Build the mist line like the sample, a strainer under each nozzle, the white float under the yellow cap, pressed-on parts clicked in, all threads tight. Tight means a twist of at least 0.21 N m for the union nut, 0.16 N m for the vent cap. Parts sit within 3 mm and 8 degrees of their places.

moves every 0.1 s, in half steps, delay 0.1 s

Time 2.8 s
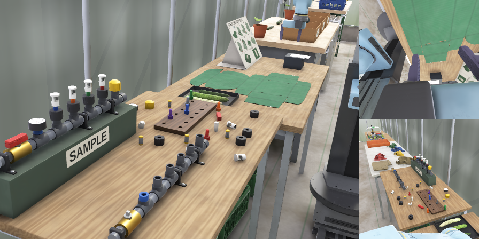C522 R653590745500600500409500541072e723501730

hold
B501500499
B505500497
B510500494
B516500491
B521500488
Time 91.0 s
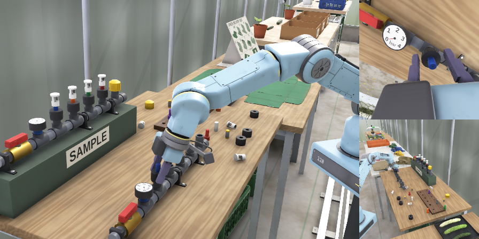C522 R494626460469594488464500593046e583555494

R514498507500414500500
R512500510498414500500
R508500512498414500500
R509500514500416500500
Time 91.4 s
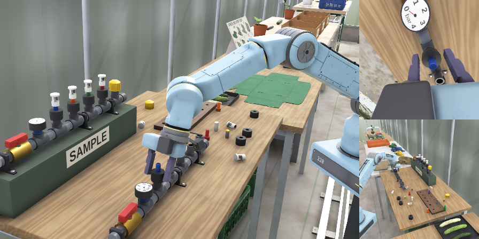C522 R497626461483594471414500552046e577552508

R507500516500416500500
R505500516500418500500
R501502514498424500500
R496502510498432500500
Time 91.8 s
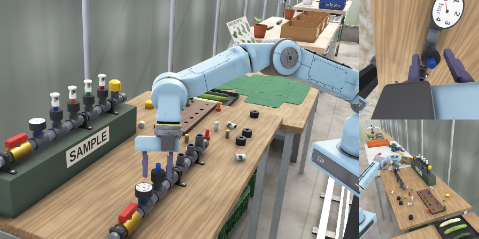C522 R498625465505594466401500485046e568564516

R496500508500454500500
R500500502500480500500
R502500500
hold
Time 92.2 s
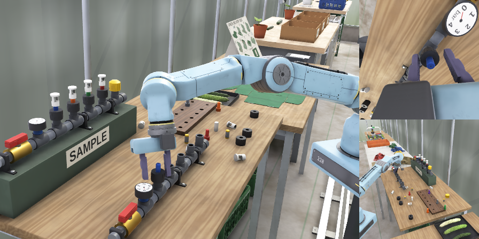C522 R498625466512594468407500464046e566572514

hold
hold
R496498498500500500481
R494498498500504500500
R496502494500526500500
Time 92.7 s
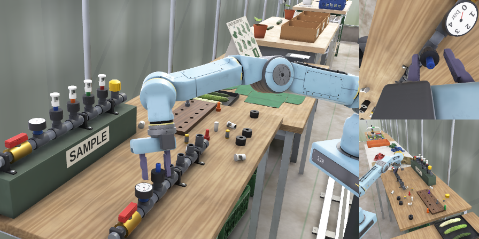C522 R497625466512594468406500465046e566573514

R498500492500550500500
R498500490500566500500
R498500490502578500500e532430489
R496500490502584500493e535440473
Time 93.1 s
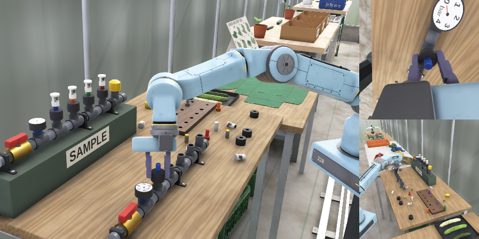C522 R497626464501594466400500497031e569563515

R494500490500586500504e535454463
R492500490500584500500e534470455
R490500492500586500500
R490500492500586498500
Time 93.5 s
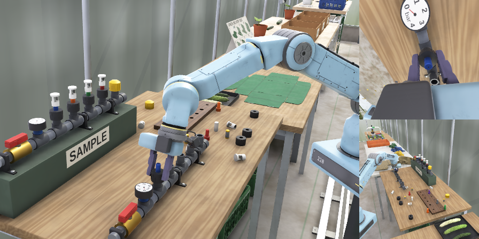C522 R496626462480594472418500558031e577553508

R488500494500586498500
R488500496500584498500
R488500498500584498500
R488500500500586500500
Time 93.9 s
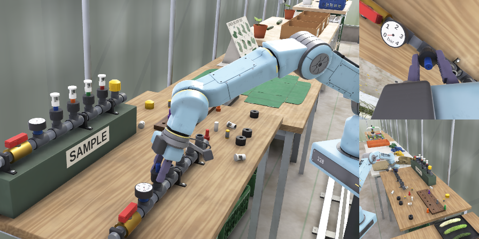C522 R493626461467594490470500595031e583554495

R488500502500586500500
R490500504500576500500
R492500504500564500500
R496500502500538500500
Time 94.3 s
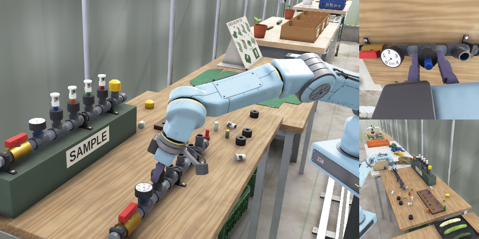C522 R491626462468594511532500595031e583567486

R498500500
hold
hold
R500500500500500500515
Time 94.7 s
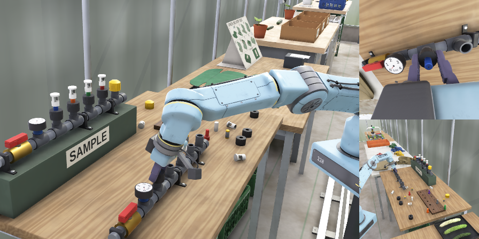C522 R490626462470594516548500588031e580574487

hold
hold
hold
R500500496500488500500
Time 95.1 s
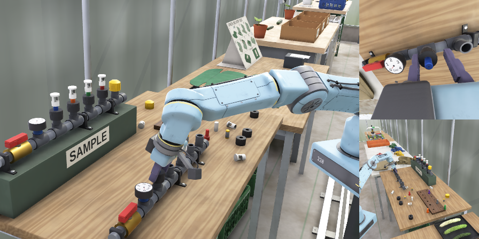C522 R490625462470594516548500588046e580574487

R502500490500464500500
R506500488500442500500
R512500492500426500500
R516500495500416500500
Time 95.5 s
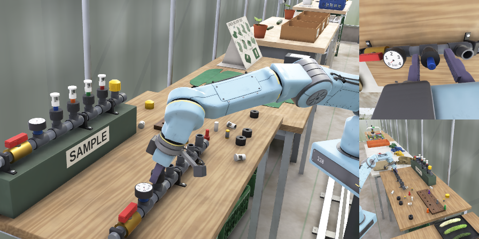C522 R490626460467594508524500597046e582567487

R516498499500414500500
R514498503500416500500
R516500505500416500500
R514500505500414500500
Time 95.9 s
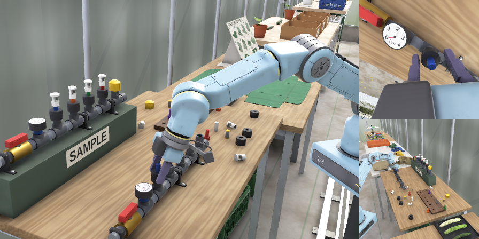C522 R494626460469594487461500592046e582554496

R512500508500414500500
R510498512498416500500
R511498514498414500500
R507500516500414500500
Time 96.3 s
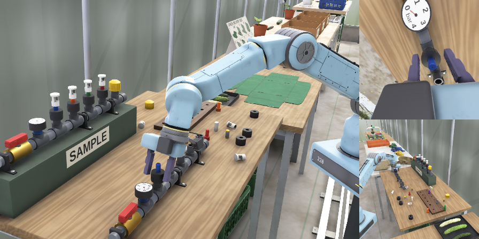C522 R497626461483594470413500549046e576553509

R505502516500416500500
R503502514500422500500
R498502512500430500500
R496502508500446500500
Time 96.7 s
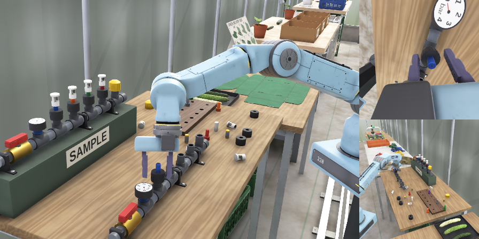C522 R498625465504594466401500489046e569563515

R498500504498474500500
hold
R500500502500500500500
hold
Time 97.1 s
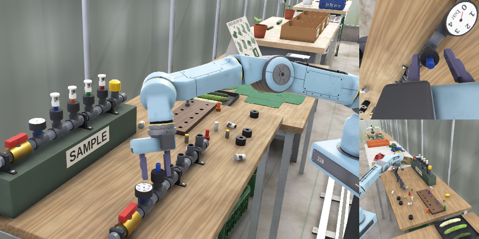C522 R498625466512594468406500465046e566571514

hold
hold
R498498498500500500480
R496498496500504500500
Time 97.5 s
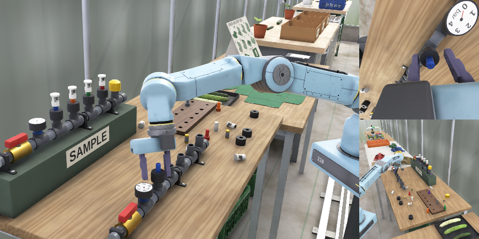C522 R498626466512594468406500465046e566572514

R496500494500524500500
R498500492500546500500
R500502490500562498500
R498502488502576498492e532434487
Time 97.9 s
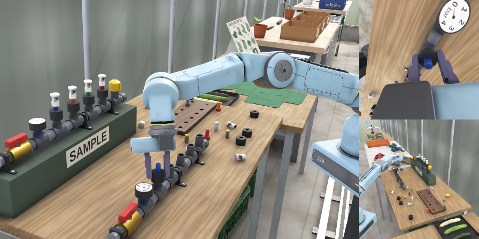C522 R497625465506594466402500482032e568567515

R496502488502584500500e537438471
R494502488502584500500
R492502490500584500500
R490502490500586500500
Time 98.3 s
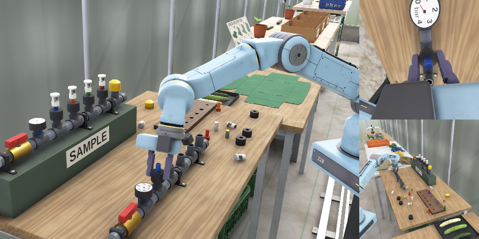C522 R496626462486594469409500541032e574555510

R490502492500586500500
R488502494500588498500
R488502496500590498500
R486502499500592498500
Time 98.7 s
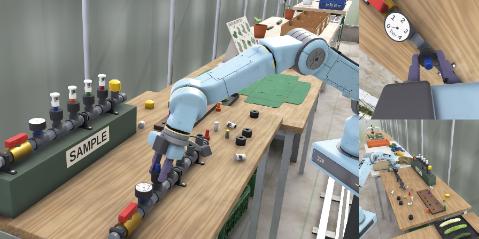C522 R494626461469594487462500592032e583554494

R486502501500592498500
R488502502500582500500
R490502502500568500500
R494502502500552500500
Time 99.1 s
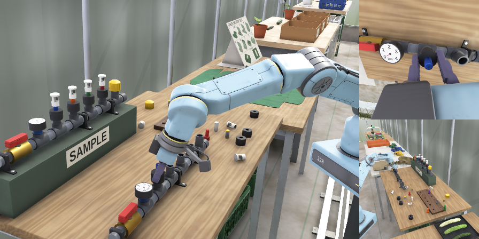C522 R491626461467594506519500598032e584564487

R494502502500538500500
R496502502500524500500
hold
hold
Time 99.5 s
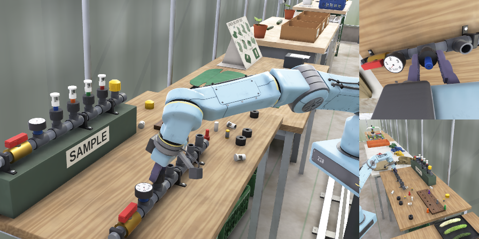C522 R490625462470594516546500589032e580573487

R500500500500500500500
hold
hold
hold
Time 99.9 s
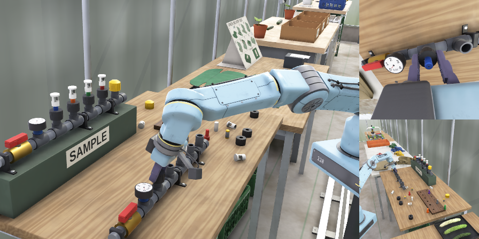C522 R490625462470594516547500588032e580573486

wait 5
R500500500500500500510
R500500500500500500509
hold
hold
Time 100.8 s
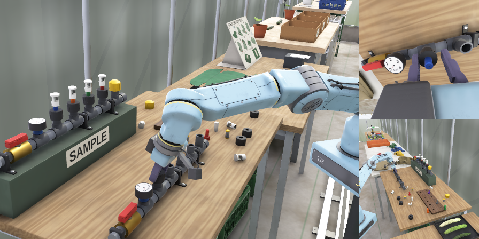C522 R490625462470594516547500588041e580573487

R500494500
R498486498
R498464498
R500438498
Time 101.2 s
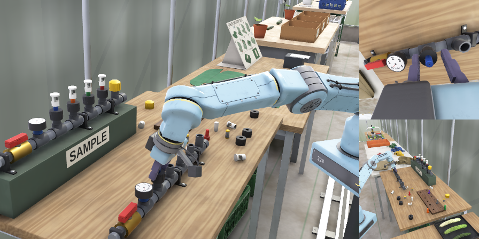C522 R490622462470594516547500588041e579573488

R505424514498500498500
R510428540498500496500
R514446559498500494500
R519478569498498492500
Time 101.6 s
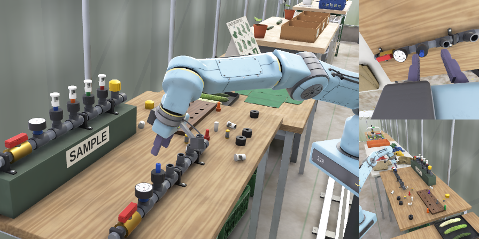C522 R491608467472595515547500588041e580566490

R519500575496498492500
R521508585496498492500
R526512597496498490500
R526516607496498488500
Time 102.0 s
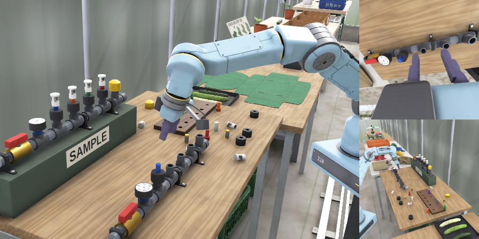C522 R496608485477597511545500589041e586549495

R526516609496498488500
R528516609496498488500
R528518607496498488500
R526516609496498490500
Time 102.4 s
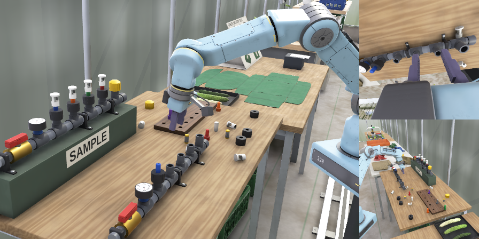C522 R502612509486599507544500590041e588538506

R526516609496498490500
R528518609496498488500
R528524607496498488500e488492554
R526534599496498490500e484500551
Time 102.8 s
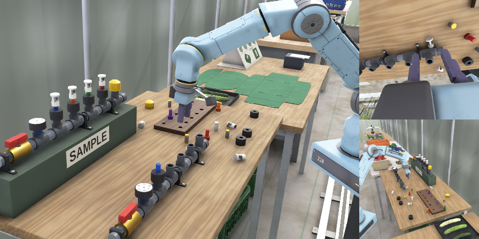C522 R509616533494600503542500591041e586532519

R523546589496498492500e478510549
R517556569496498492500
R510560542
R505550520500500498500
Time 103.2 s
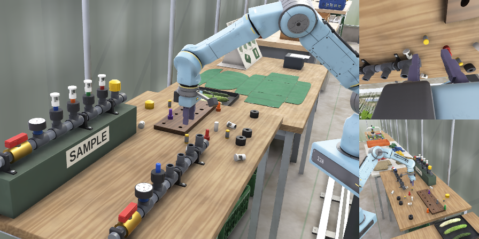C522 R513628551500600500541501591041e581535531

R502534508
R500518502
hold
hold
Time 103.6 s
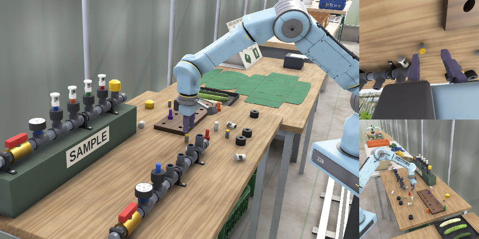C522 R514633552500600500541500591041e579537531

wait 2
R500506498500500500484
R500512496
R500516496
R500516498
